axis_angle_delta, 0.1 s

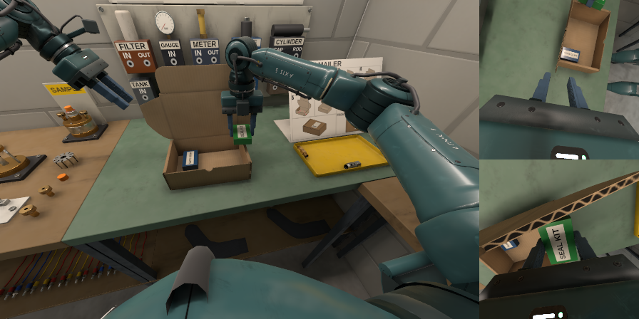R 532 -119 120, 0 -1 -100, -16 -99 1, 54. L 600 195 221, 2 -53 -85, -100 1 -3, 34. Base. Head -13 42. Camera 111 -18 396, 72 -16 -67, -22 -98 0

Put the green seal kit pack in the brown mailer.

right position: 1.5 3.9 -1.8; rotation: -0.02 -0.07 1.00 6.5; gripper: 5.2
left position: 0.0 0.0 0.0
base: 0.0 0.0 0.0
